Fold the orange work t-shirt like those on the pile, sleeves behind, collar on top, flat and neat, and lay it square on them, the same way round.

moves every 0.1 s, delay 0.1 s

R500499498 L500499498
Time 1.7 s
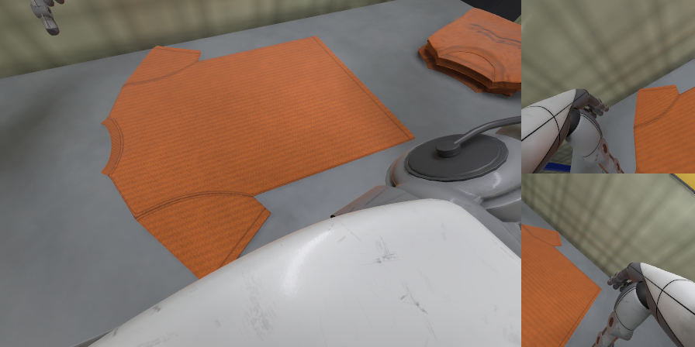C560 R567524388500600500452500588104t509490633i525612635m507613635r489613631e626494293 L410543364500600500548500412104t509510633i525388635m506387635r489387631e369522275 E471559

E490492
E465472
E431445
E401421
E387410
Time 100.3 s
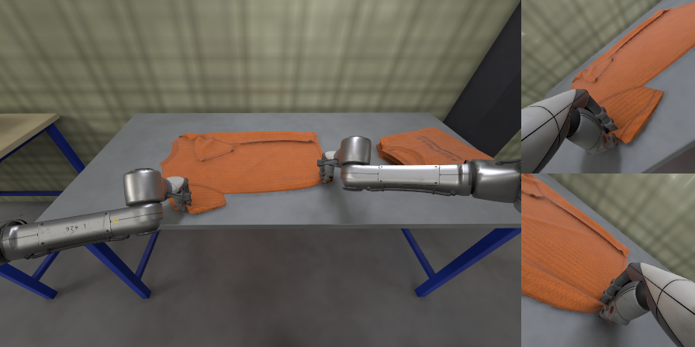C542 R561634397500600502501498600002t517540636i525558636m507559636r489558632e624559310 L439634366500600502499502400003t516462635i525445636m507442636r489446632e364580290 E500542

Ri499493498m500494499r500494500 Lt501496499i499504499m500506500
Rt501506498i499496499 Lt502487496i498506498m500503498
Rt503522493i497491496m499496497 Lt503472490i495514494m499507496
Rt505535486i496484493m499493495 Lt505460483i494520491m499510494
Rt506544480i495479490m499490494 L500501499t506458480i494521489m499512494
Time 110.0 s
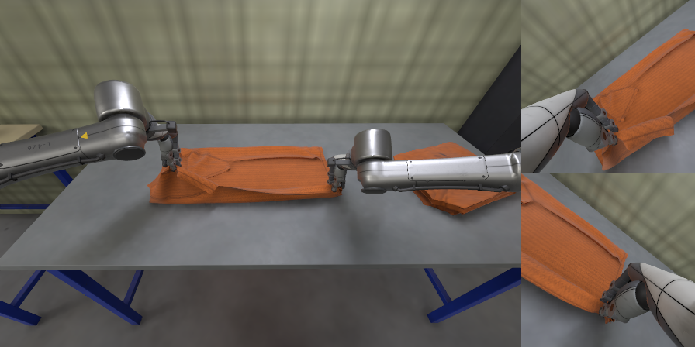C542 R562623374500599490501510599000t517542636i526556636m507558636r489546629e632546302 L439596371500599490499490401000t517461636i526447635m506447636r489449632e365554299 E500542

R500498485t505540480 L500498485t506459480 B514500500
R500500485t505540480 L500500485t506459480 B513500500
R500499487t505540480 L500499486t506459480 B512500500
R500500489t505540480 L500499488t506459480 B511500500
R500499489t505540480 L500499490t506459480 B510500500
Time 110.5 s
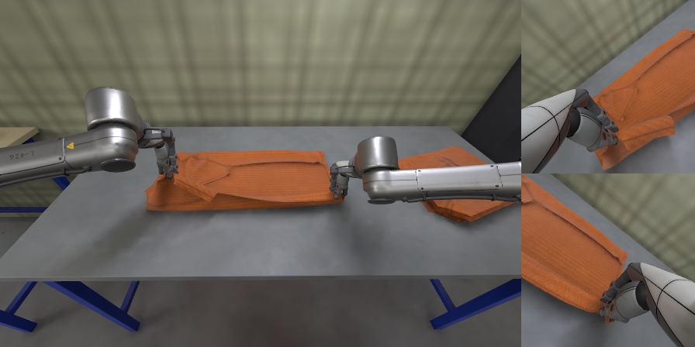C542 R562624367500599490501510599000t517542636i526556636m507558636r489546629e634547299 L438596364500599490499490401000t517461636i526447635m506447636r489449632e362553296 E500542

R500499490t505540480 L500499491t506459480 B509500501
R501499492t505540480 L500499491t506459480 B507500500
R500499493t505540480 L500499493t506459480 B506500500
R500499494t505540480 L500498494t506459480 B505500500
R500500496t505540480 L500499496t506459480
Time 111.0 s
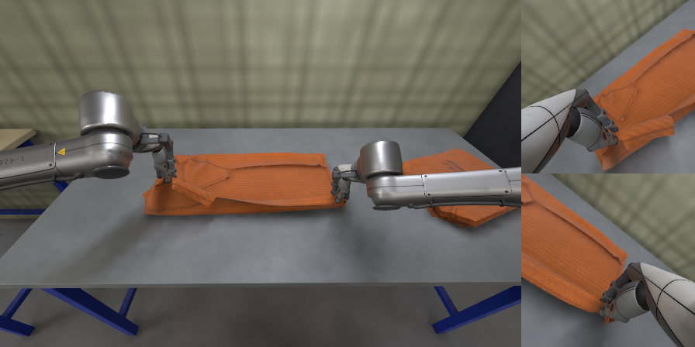C542 R561624363500599490501510599000t517542636i526556636m507558636r489546629e636547297 L438596360500599490499490401000t517461636i526447635m506447636r489449632e361553294 E500542

Rt505540480 Lt506459480 B502500500
R500499498t505540480 L500499498t506459480
Rt505540480 Lt506459480
R500499499t505540480 L500499499t506459480
Rt505540480 Lt506459480
Rt505540480 Lt506459480
Rt505540480 Lt506459480
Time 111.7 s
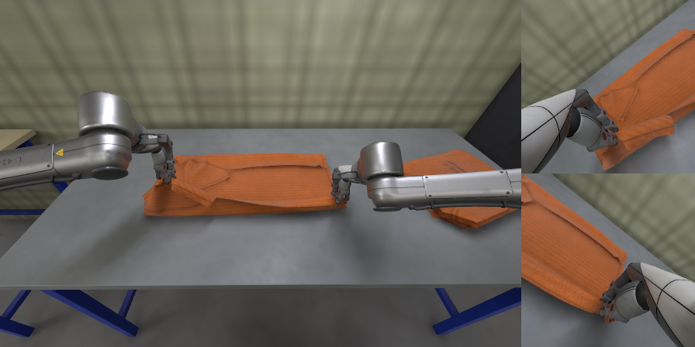C542 R562624363500599489501511599000t517542636i526556636m507558636r489546629e636547297 L438596359500599490499490401000t517461636i526447635m506447636r489449632e360553294 E500542

Rt505540480 Lt506459480
Rt505540480 Lt506459480
Rt505540480 Lt506459480
Rt505540480 Lt506459480
Rt505540480 Lt506459480
R500499500t505540480 L500499501t506459480
R500500502499500500500t505540480 L500500507499500500500t506459480
R501501505498500500500t505540480 L501501514498500500500t506459480
R501501507497500500500t505540480 L501502521497500500500t506459480
R501501508496500500500t505540480 L501504524496500500500t506459480
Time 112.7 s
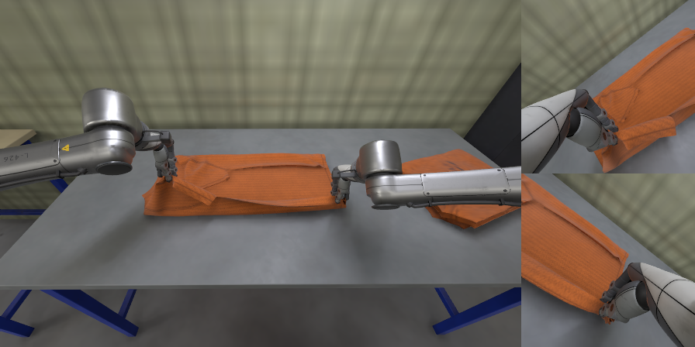C542 R562624364500599488501512599000t517542636i526556636m507558636r489546629e635547298 L439596362500599488499488401000t517461636i526447635m506447636r489449632e362553296 E500542

R501502507496500500500t505540480 L500505524496500500500t506459480
R501502506496500500500t505540480 L500508524496500500500t506459480
R500502505495500500500t505540480 L500510522496500500500t506459480
R500502504495500500500t505540480 L499514520496500500500t506459480
R500502504496500500500t505540480 L499516519496500500500t506459480
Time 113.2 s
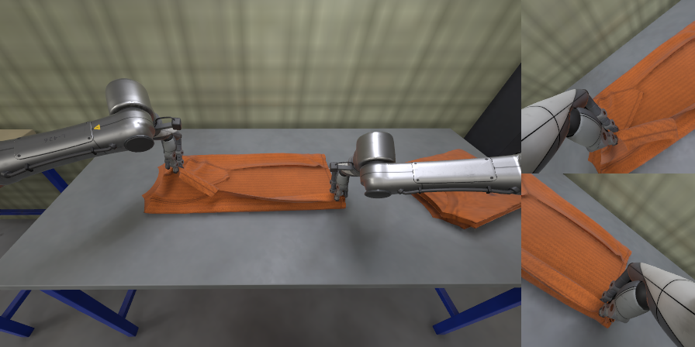C542 R562625367500598480501520598000t517542636i526556636m507558636r489546629e632546302 L439600375500598479499479402000t517461636i526447635m506447636r489449632e368556304 E500542

R500502503496500500500t505540480 L500518518497500500500t506459480
R501502503496500500500t505540480 L500518516497500500500t506459480
R501502503496500500500t505540480 L499518516497500500500t506459480
R500502503496500500500t505540480 L499518516497500500500t506458480
R500503503496500500500t505540480 L499518517496500501500t506458480
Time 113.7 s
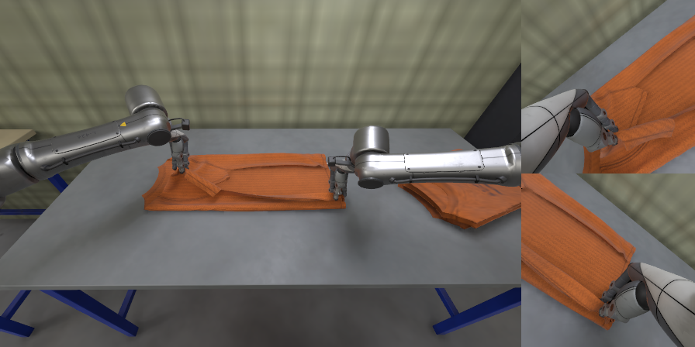C542 R562627369499596472501528596000t517542636i526556636m507558636r489546629e630546304 L439610384500596472499472404000t517461636i526447635m506447636r489449632e375561310 E500542

R501503504496500500500t505540480 L500518517496500501500t506458480
R501503504495500500500t505540480 L500518518496500500500t506459480
R500503503495500499500t505540480 L499518517496500500500t506459480
R500503503495500499500t505540480 L499517516496500500500t506459480
R500503503496500500500t505540480 L500516515496500500500t506458480
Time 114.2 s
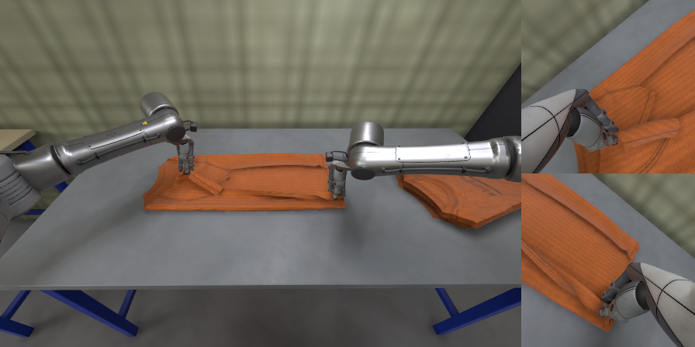C542 R562629371500593464501536593000t517542636i526556636m507558636r489546629e627546308 L438620394500593463499463407000t517461636i526447635m506447636r489449632e383565317 E500542

R500503503497500500500t505540480 L500514513497500500500t506458480
R500502501497500500500t505540480 L500510509498500500500t506458480
R500501500t505540480 L499506505t506458480
Rt505540480 Lt506458480
Rt505540480 L499500500t506458480
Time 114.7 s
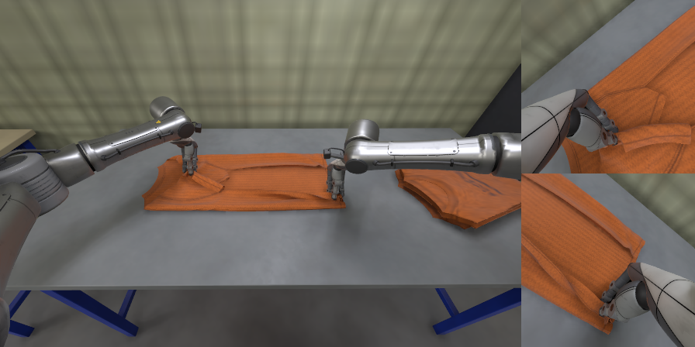C542 R562631372499591458501542591000t517543636i526556636m507558636r489546629e624546310 L438627400500591458499458409000t517461636i526447635m506447635r489449632e391568321 E500542

Rt505540480 Lt506458480
Rt505540480 Lt506458480
Rt505540480 Lt506459480
Rt505540480 L500499498t506459480
Rt505540480 Lt506458480
Rt505540480 Lt506458480
Rt505540480 Lt506458480
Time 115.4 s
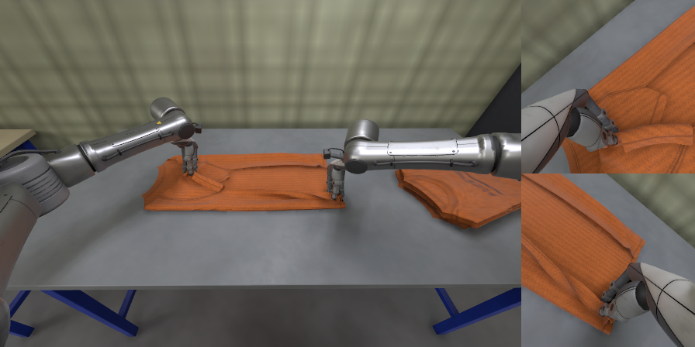C542 R562631373500591458501542591000t517543636i526556636m507558636r489546629e624546310 L438627400500591458499458409000t517461636i526447635m506447636r489449632e391568321 E500542

Rt505540480 Lt506459480
Rt505540480 Lt506459480
Rt505540480 Lt506458480
Rt505540480 Lt506458480
Rt505540480 Lt506458480
Rt505540480 Lt506459480
Rt505540480 Lt506459480
Rt505540480 Lt506458480
Rt505540480 Lt506458480
Rt505540480 Lt506458480
Rt505540480 Lt506459480
R500499499501500500500t505540480 L500499499501500501500t506459480
R501499500504500500500t505540480 L500499500504500501500t506458480e498499498
R501499500508500500500t505540480 L500500500508500500500t506458480e493501495
R500499500511500500500t505540480 L500500500511500499500t506458480
R500499500513500500500t505540480 L500500500513500499500t506459480
R500499500513500500500t505540480 L499501500514500500500t506459480
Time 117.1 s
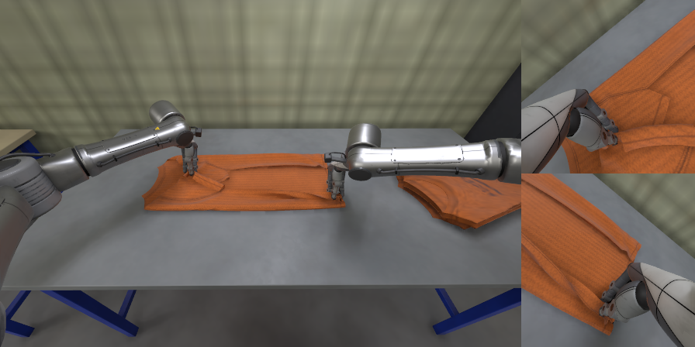C542 R563631373500594467501533594000t517543636i526556636m507558636r489546629e627548308 L438628401500595467499467405000t517461636i526447635m506447636r489449632e387569319 E500542

R499499500513500500500t505540480e507507492 L500501501514500500500t506459480e493507494
R500500500514500500500t505540480 L499502501514500500500t506459480
R500500500514500501500t505540480 L500501500514500499500t506459480
R499501500512500501500t505540480 L500502499513500499500t506459480
R500500500510500501500t505540480 L500501500511500500500t506459480
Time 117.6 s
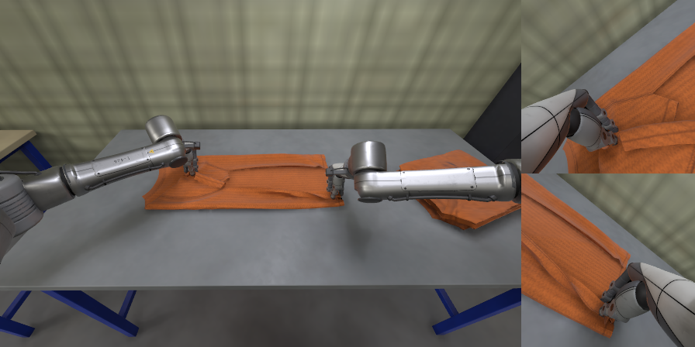C542 R563632375500600491501509600000t517543636i526556636m507558637r489546629e632553302 L438629403500600492499492400000t517461636i526447635m506447636r489449632e381574312 E500542

R500500500508500500500t505540480 L500501500508500500500t506459480
R500500500506500500500t505540480 L500500500506500500500t506459480
Rt505540480 Lt506459480
Rt505540480 Lt506459480
Rt505540480 Lt506459480
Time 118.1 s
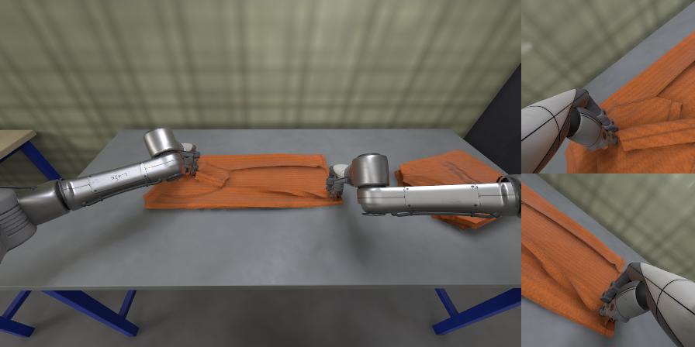C542 R562632376500600504501496600000t517543636i526556636m507558637r489546629e633557300 L438630404500600505499505400000t517460636i526447635m506447636r489449632e378578308 E500542

Rt505540480 Lt506459480
Rt505540480 Lt506459480
Rt505540480 Lt506459480
R501500499t505540480 Lt506459480
Rt505540480 Lt506459480
Rt505540480 Lt506459480
Rt505540480 Lt506459480
Rt505540480 Lt506459480
Rt505539480r500501500 Lt506459480
R500499500t504531485i496484492m499491494r500505501 Lt504467485i495515493m500506496r500496500
R500499501t501510495i498499498m499502498r500512502 L499499500t501487494i498499498m500495498r500489501
R500499501t498491498i500513500m499511499r500523503 L499499501t499506498i500487500m500484500r500486500
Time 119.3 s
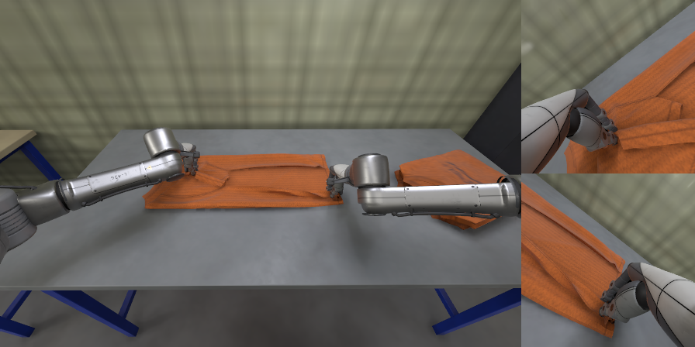C542 R563632376500600503501497600000t517543635i527557636m507559636r489549629e634557300 L438630404500600505499505400000t517460636i522444636m507446635r489447632e378578308 E500542

R500499501t498487499i499512499m499511499r500518502 L500499501t498511499i504486499m500484500r500485500
R500499501t497484500i499513499m500511500r500512501 L500499501t498514500i502486499m500485501r500489499
R500499501t498491500i499506499m500504500r500505500 L500499501t499508500i501493499m500495500
R499499501t500498500i499502500 L500499501t500502500i500499500
R499499501 L500499501m500502500
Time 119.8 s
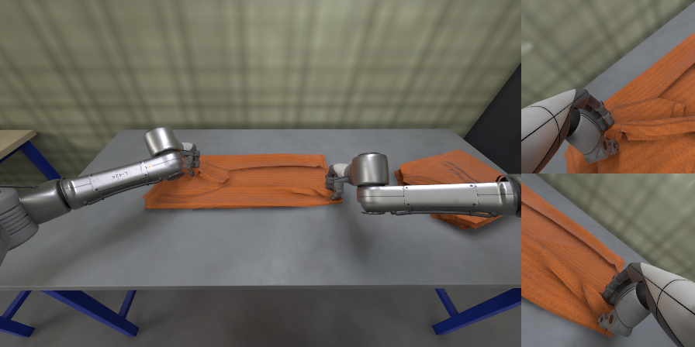C542 R563632377500600503501497600027t515529634i525572635m506572635r488570632e633557300 L438630405500600505499505400027t515471634i525428635m506428635r489429631e379578309 E500542

Rt500504500i500501500r500498500
R500499500t501508499i500498500m500499500r500496500 L500499501t500499500
R500499500t501510498i500497499m500498499
Rt500507498
Rt500502500r500498500
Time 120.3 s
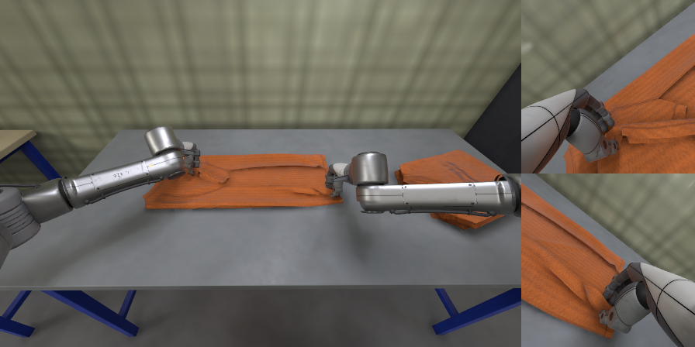C542 R563632378500600503501497600016t517538633i524569635m506570635r489568632e633557300 L438630406500600505499505400024t515470634i525429635m506429635r489429631e379578309 E500542

Rt499498501i500501501r500499500
Rt499497501m500500501
hold
Rr500499500
Rt499499501
hold
R500499501t500499501r500499500 L500499500
R499499503m500499500r500499500 L501500502501500500500
R499499506r500498500 L503501505
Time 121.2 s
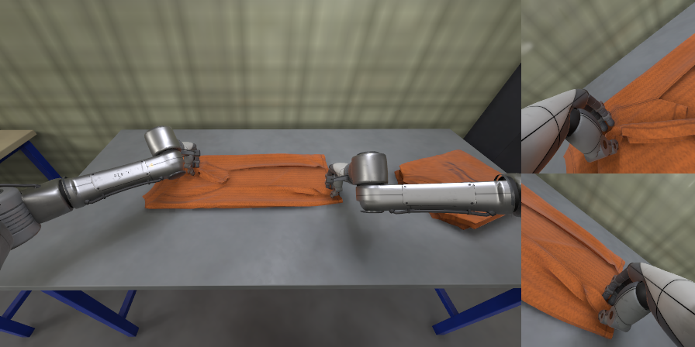C542 R563632379500600504501497600018t516535634i524570635m506569635r489565632e633557301 L438630406500600505499505400024t515470634i525429635m506429635r489429631e379578309 E500542

R499499508 L504501506502500500500
R499499508i500499500m500499500 L504500507
R499499507 L504500508502500500500
R500499506e495499506 L504499508503500500500
R499499506t500501500e495499506 L503499508503500500500
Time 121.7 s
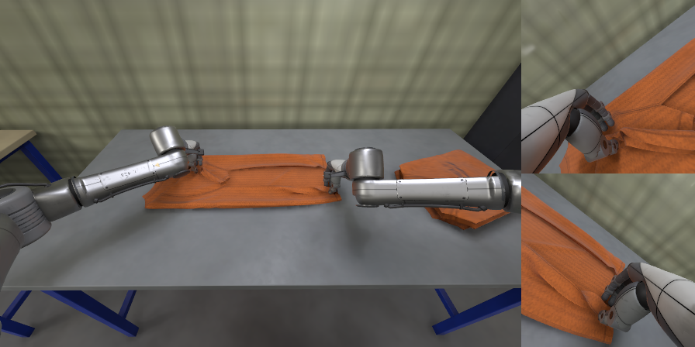C542 R562632383500600503501497600018t516535634i524569635m506568635r489563632e631558303 L440631411500600508499508400024t515470634i525429635m506429635r489429631e382579311 E500542

R499498505e495499506 L503499508
R500498505 L504499508502500500500
R501499504m500499500 L504499507503500500500
R500499503t500497500m500501500r500506500 L503498507503500500500
R499499502t499495500i500501500m500503500r500508500 L502498505
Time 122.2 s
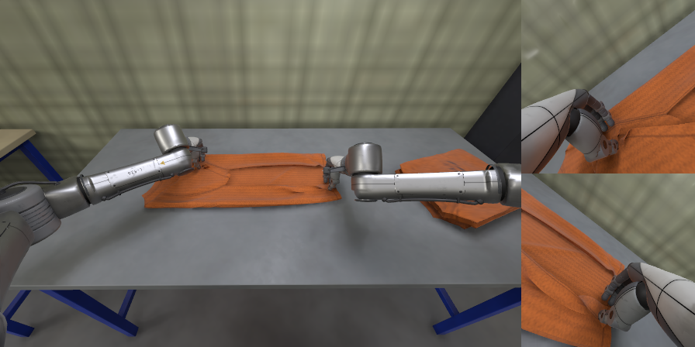C542 R562631386500600503501497600017t516536634i524569635m506568635r489564632e630556304 L442630415500599512499512401024t515470634i525429635m506429635r489429631e385580313 E500542

R500499502 L501499504501500500500
L501499502
L501499500501500500500
L500498499
hold
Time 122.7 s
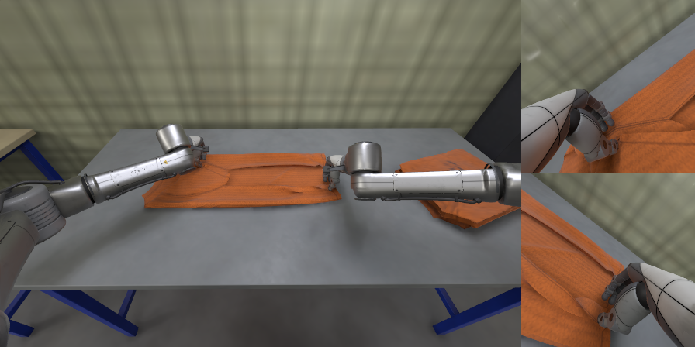C542 R562631387500600503501497600024t515531634i524570635m506571635r489571632e629556305 L443630417500599514499514401024t515470634i525429635m506429635r489429631e387581314 E500542

hold
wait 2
R499499496 L500497501
R499500493501500500500 L500494503
R500501490502500500500 L501490504
R500501488503500500500 L501489504
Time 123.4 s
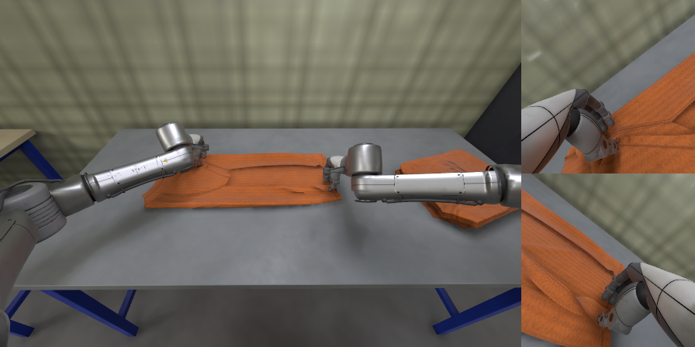C542 R562631385500600504501496600024t515531634i524570635m506571635r489571632e630556304 L443628418500599514499514401024t515470634i525429635m506429635r489429631e387580314 E500542

R500500488 L502488502
R500500488502500500500 L502487500499500500500
R500500489 L502486499
R500499490501500500500 L502486499498500500500
R500499490 L501487498
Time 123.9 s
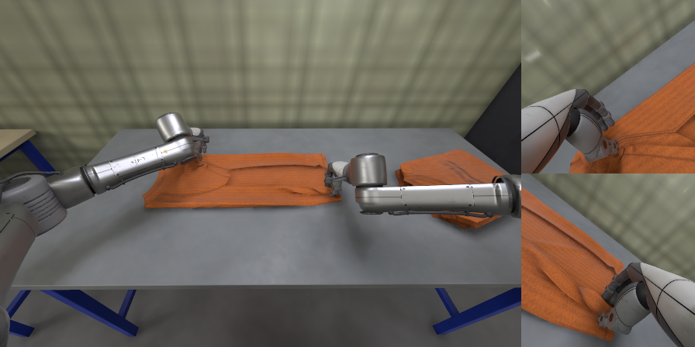C542 R562632380500600508501492600024t515531634i524570635m506571635r489571632e632558301 L444622419500599513499513401024t515470634i525429635m506429635r489429631e388577316 E500542

R500499490501500500500 L501486497498500500500e501489504
R500499491 L502487495e500490503
R500499492501500500500 L502487494499500500500
R500500493 L501489494499500500500
R500499494 L501490495499500500500
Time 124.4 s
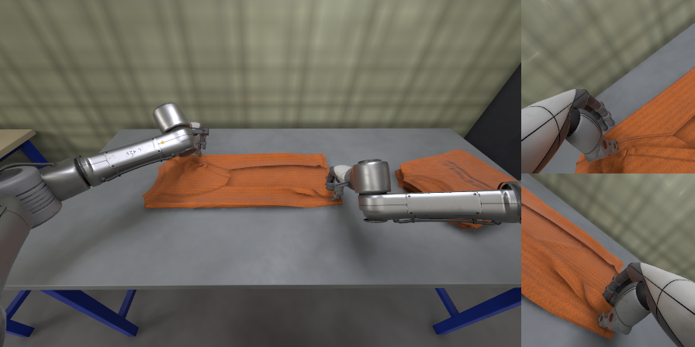C542 R562632375500600510501490600024t515531634i524570635m506571635r489571632e634559298 L444616417500599510499510401024t515470634i525429635m506429635r489429631e387572317 E500542

R500499496 L501492495499500500500
R500499497501500500500 L501494496
L500497497
hold
R499499499
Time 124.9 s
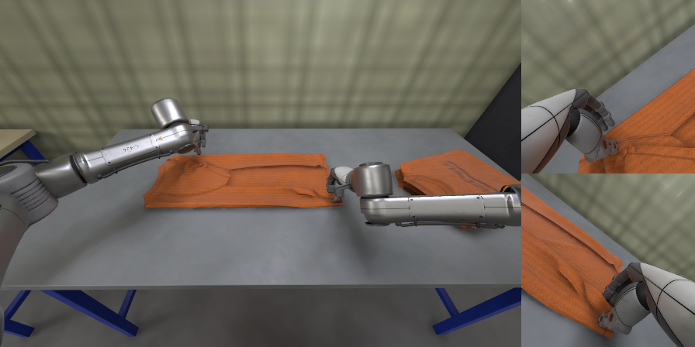C542 R562632374500599511501489599024t515531634i524570635m506571635r489571632e635559297 L445613416500600509499509400024t515470634i525429635m506429635r489429631e386571317 E500542

hold
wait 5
R499496498t500497500i500503500m500503500r500502500
R499492498501500500500t499494500i500507500m500506500r500506500
R499489498502500500500t499493500i500508500m500508500r500508500
R498488497502500500500r500506500e500494501
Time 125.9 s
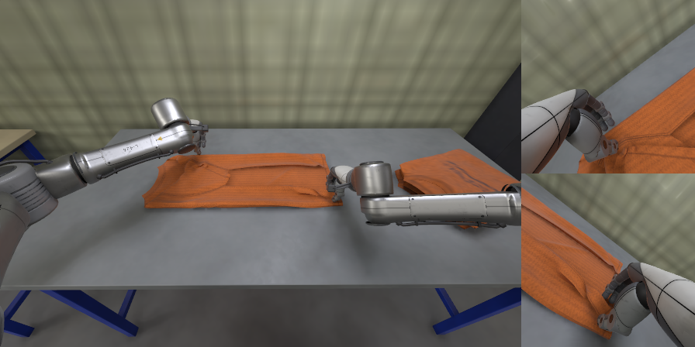C542 R562630374500599512501488599031t515527634i524574635m506575635r489575632e635559297 L445613416500600509499509400024t515470634i525429635m506429635r489429631e386571317 E500542

R496489494504500500500e500498500
R495491492506500500500e500503499
R494495492507500500500
R493497492506500500500
R494498493504500500500
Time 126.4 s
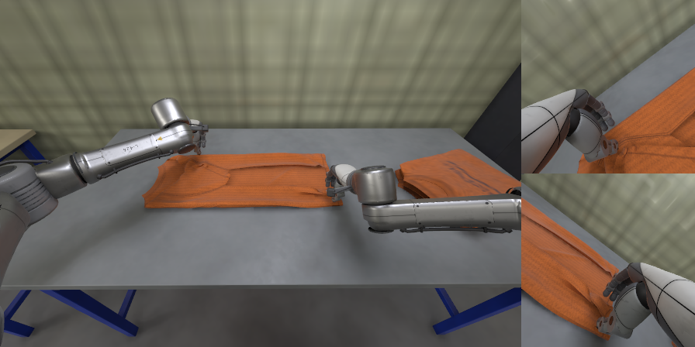C542 R560626371500598521501479598039t514523634i524578635m506579635r488579632e636558296 L445613416500600509499509400024t515470634i525429635m506429635r489429631e386571317 E500542

R496499494503500500500
hold
R499499498
hold
hold
R498501501501500500500
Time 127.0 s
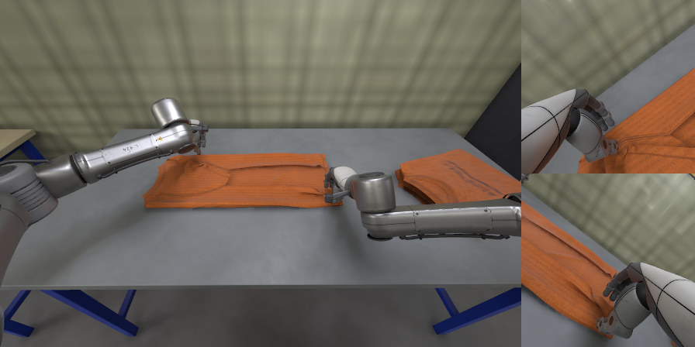C542 R558626370500597524501476597039t514523634i524578635m506579635r488579632e636561295 L445613416500600509499509400024t515470634i525429635m506429635r489429631e386571317 E500542

R496504503503500500500
R494506505504500500500
R494506506505500500500
R497504508
R498501510502500500500
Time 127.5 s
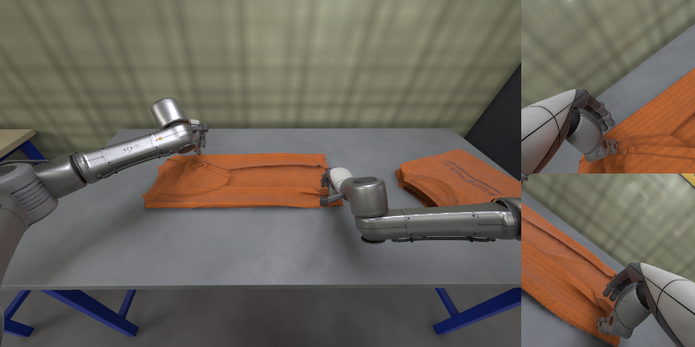C542 R556628373500596530501470596039t514523634i524578635m506579635r488579632e635565297 L445613416500600509499509400024t515470634i525429635m506429635r489429631e386570317 E500542

R500499512
R501499512501500500500
R502499512
R501499512e496497506
R502498512
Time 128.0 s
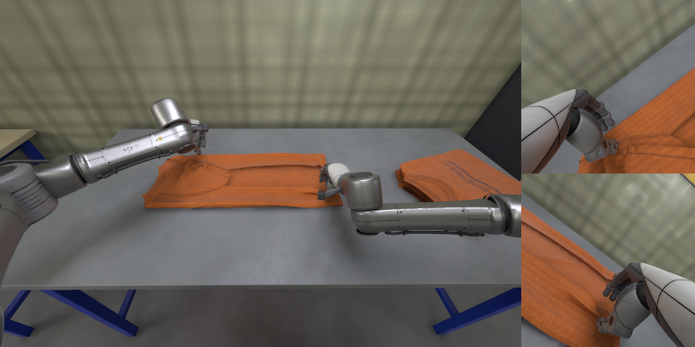C542 R557628380500595531501469595039t514523634i524578635m506579635r488579632e633566299 L445613416500600509499509400024t515470634i525429635m506429635r489429631e386570317 E500542

R503498511
R503497511
R503496511
R503496511
R502496511
